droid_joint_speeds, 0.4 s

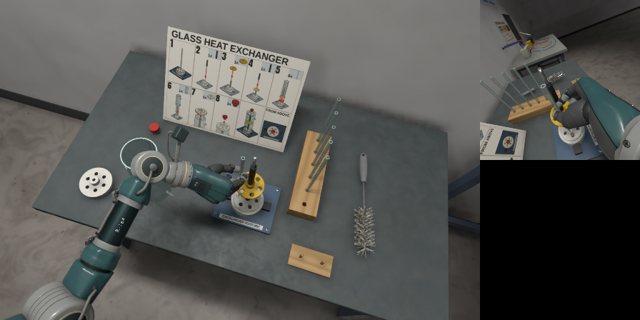R joints 49 30 -12 55 -29 -75 131, 701 -569 203, 69 -43 -58, -51 -86 3, 0, tips 15 37 124, 16 57 125, 7 45 63, -10 43 56, -22 42 51. Torso joints 664. Base. Camera 375 -635 918, 45 9 -89, 28 -96 4

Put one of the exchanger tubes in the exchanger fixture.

[-0.01, 0.00, 0.00, 0.01, 0.00, 0.00, 0.00, 0.96, -0.003, -0.028, 0.008, -0.003, 0.027, 0.008, 0.000, 0.000, 0.000, 0.000, 0.000, 0.000, 0.000, 0.000, 0.000, 0.000, 0.000, 0.000, 0.000]
